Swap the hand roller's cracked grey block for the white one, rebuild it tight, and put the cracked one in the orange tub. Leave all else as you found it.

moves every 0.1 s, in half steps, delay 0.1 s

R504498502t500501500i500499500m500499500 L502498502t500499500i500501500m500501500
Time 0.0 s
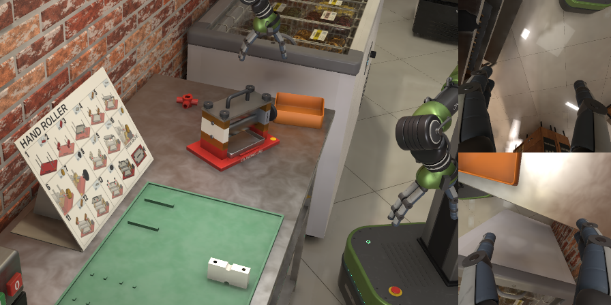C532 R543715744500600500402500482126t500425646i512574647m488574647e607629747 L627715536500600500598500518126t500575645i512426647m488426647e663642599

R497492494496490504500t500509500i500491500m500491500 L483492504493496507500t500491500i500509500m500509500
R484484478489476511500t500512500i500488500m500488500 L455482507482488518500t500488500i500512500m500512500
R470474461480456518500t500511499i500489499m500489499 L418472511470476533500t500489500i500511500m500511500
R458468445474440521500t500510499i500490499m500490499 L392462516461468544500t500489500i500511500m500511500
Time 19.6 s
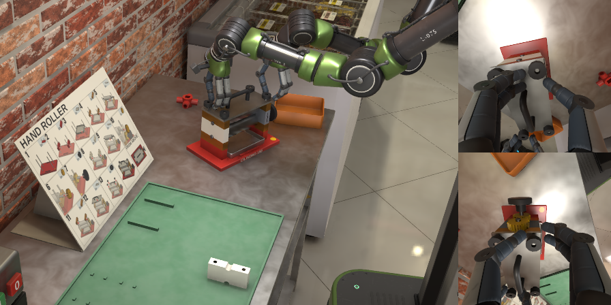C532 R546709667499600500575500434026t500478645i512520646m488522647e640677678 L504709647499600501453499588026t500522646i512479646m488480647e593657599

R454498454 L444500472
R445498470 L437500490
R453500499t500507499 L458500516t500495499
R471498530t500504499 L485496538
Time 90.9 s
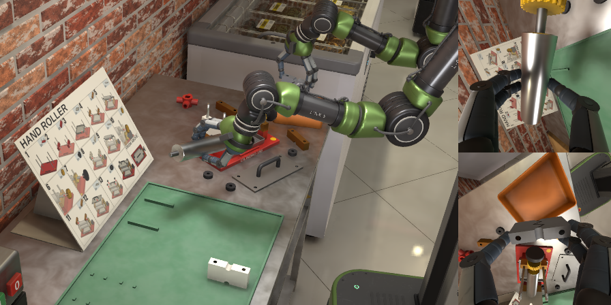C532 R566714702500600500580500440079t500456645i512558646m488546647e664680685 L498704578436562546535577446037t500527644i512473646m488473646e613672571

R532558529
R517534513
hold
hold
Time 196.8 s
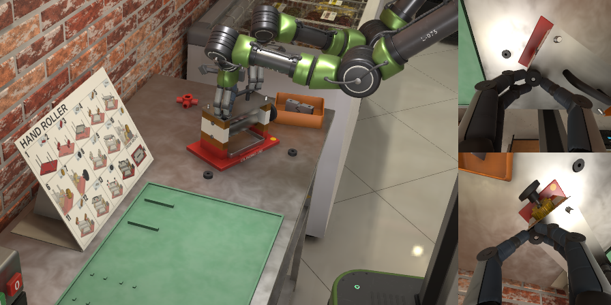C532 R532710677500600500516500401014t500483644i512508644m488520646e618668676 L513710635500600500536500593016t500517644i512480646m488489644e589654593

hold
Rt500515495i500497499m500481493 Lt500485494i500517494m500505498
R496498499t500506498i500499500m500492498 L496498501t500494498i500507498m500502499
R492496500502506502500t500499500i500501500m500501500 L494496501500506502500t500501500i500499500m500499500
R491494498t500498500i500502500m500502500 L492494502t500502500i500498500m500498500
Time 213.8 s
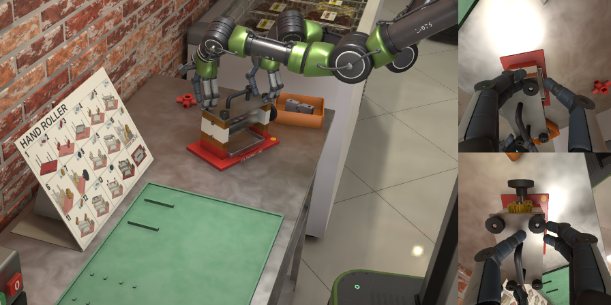C532 R538709661500600500575500434028t500478645i512524647m488520646e632674675 L495709645500600500452500588028t500523645i512480646m488476647e585649599

R561496529i500499500 L569496509m500501500
R544496551 L562494535
R526500560t500507499i500501500m500501500 L549498552t500493499m500499500
R497500547t500509498 L515498548t500489498
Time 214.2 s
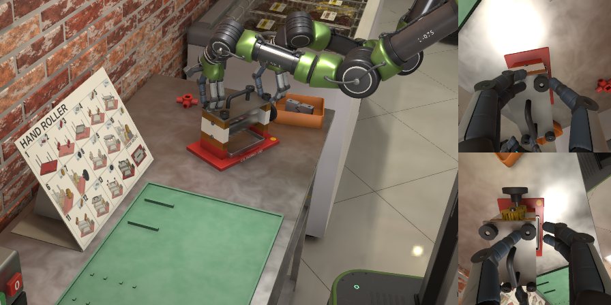C532 R544709663500600500575500434033t500470647i512521647m488521646e639676677 L502709644499600500452499588035t500531647i512479646m488479647e592657597

R466498527 L479498537
R446500494t500501500 L447500512t500499500
R443502468 L435502488
R458500449 L442500464
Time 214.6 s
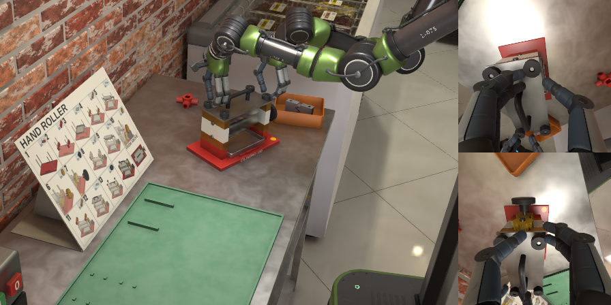C532 R543709669500600500575500434028t500479645i512521647m488525647e637676678 L503709650500600499452501588028t500521645i512474647m488478647e590653601

R481500443t500499500m500491499 L462500452t500501500i500509499
R511498453m500493499 L495500452m500506499
R537500472i500493499m500498500 L525498461i500502500m500507499
R556498504 L556498485
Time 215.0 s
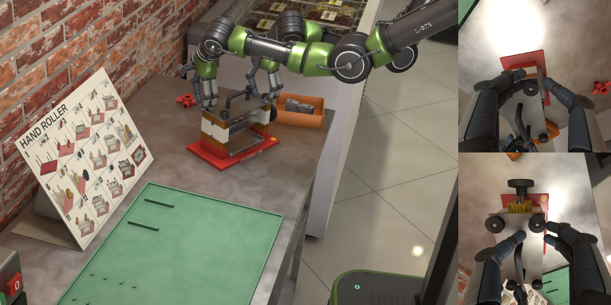C532 R538709661500600500575500434028t500478645i512524647m488521647e632674675 L495709645500600500452500588028t500522646i512479646m488476647e585649599

R561498529i500499500m500501500 L569496509i500499500m500501500
R544498551 L560496535
R525500558t500507499 L548500550m500499500
R497498547t500509498 L515498546t500490498
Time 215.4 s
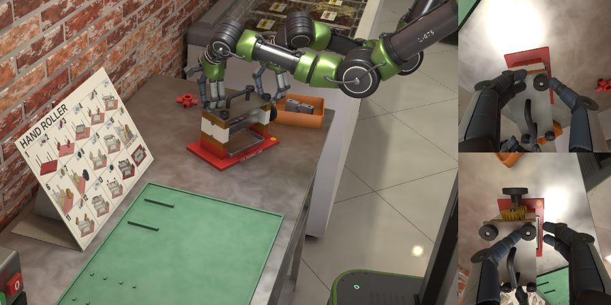C532 R544709663500600500575500434034t500470647i512521647m488521647e639676677 L502709644499600500452499588035t500531647i512479646m488479647e593657597

R466498525 L479498537t500494499
R446500494t500501500 L447500512t500499500
R441502469 L435502488
R458500449 L442500464
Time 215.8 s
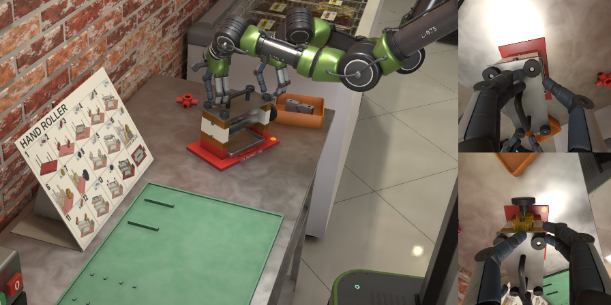C532 R543709669500600500575500434027t500479645i512521647m488525647e637676678 L503709650500600499452501588028t500521645i512474647m488479647e590653601

R481500443t500499500m500491498 L462500452i500509499
R511498451 L495500450i500506499m500506499
R537500472i500493498m500498500 L525498461i500502500m500507499
R556498504i500496499 L554498486
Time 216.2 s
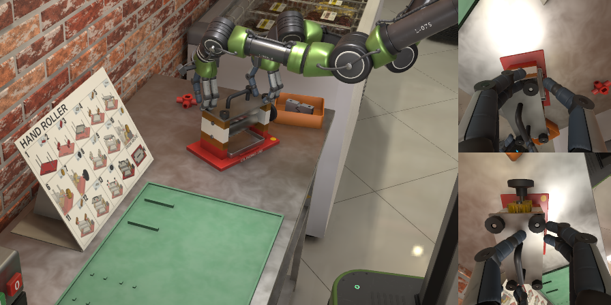C532 R538709661500600500575500434028t500477645i512524647m488521646e632674675 L495709645500600500452500588028t500522646i512479647m488476647e585649599

R561498529i500499500m500501501 L569496509i500499500m500501500
R544498551m500501500 L560496535
R526500560t500507499 L548500550m500499500
R497498547t500510498 L515500548t500490498
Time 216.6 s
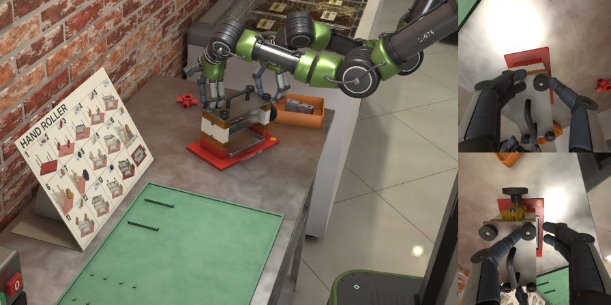C532 R544709663500600500575500434034t500470647i512521647m488521647e639676677 L502709644499600500452499588035t500531647i512479647m488479647e593657597

R466496525t500505499 L479498537t500493498
R446500494t500501500 L450500514t500498500
R441502467t500499500 L435502488t500501500
R458500449 L442500464i500505499
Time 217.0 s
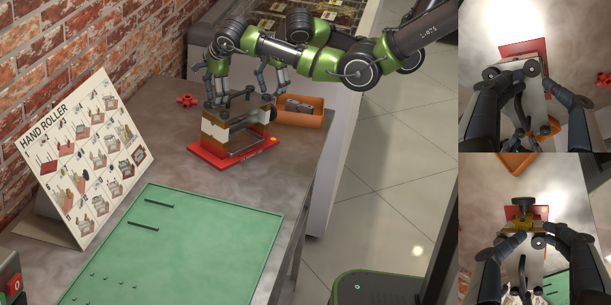C532 R543709669500600500575500434027t500479645i512521647m488525647e637676678 L503709650500600499452501588027t500521645i512474647m488479647e590653601

R481500443t500499500m500491499 L462500450i500510498
R509498451m500492499 L490498449i500509498m500505499
R535498469i500493498m500497499 L523498459i500502500m500507499
R555498502m500500499 L554498484
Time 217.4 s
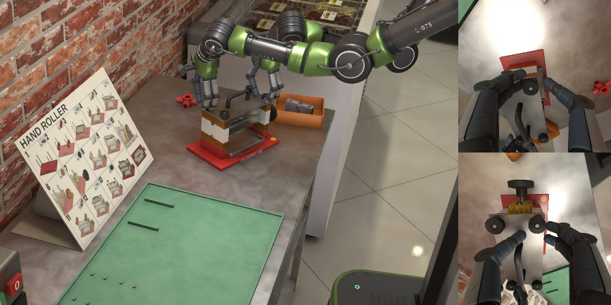C532 R538709661500600500575500434028t500478645i512524647m488521647e632674675 L496710645500600500452500588028t500522645i512479646m488476647e585649599

R561498529i500499500m500501500 L567496508m500501500
R539498543 L550496529i500499500
R517500548t500506499 L537500544
R507498537t500509498 L530500541t500491498
